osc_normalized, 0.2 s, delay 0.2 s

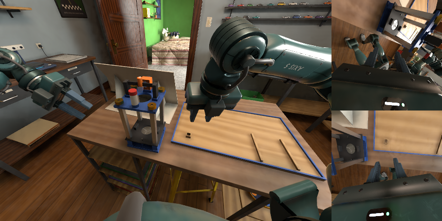R 344 -182 202, 29 -6 -95, -22 -98 0, 37. L 469 177 197, -23 -68 -70, -10 -70 71, 46. Base. Head -13 38. Camera 113 -20 432, 77 -18 -61, -23 -97 0

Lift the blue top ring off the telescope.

[0.000, 0.000, 0.000, 0.000, 0.000, 0.000, 0.33, 0.027, -0.081, 0.030, -0.208, 0.050, -0.048, 0.23, 0.000, 0.000, 0.000, 0.000, 0.000]
